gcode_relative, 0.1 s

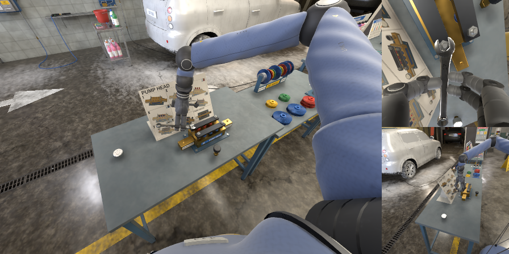R 690 -108 113, -10 17 -98, -97 20 13, 10, tips 0 -18 159, 15 14 161, -15 14 161. Base. Head -15 46. Camera 134 -26 695, 67 -18 -72, -26 -97 0

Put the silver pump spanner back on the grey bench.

G91 G1 X-2.1 Y2.0 Z0.0 A0.0 B0.2 C1.2 S0.0
M100 (thumb) 0.0 -1.0 0.5
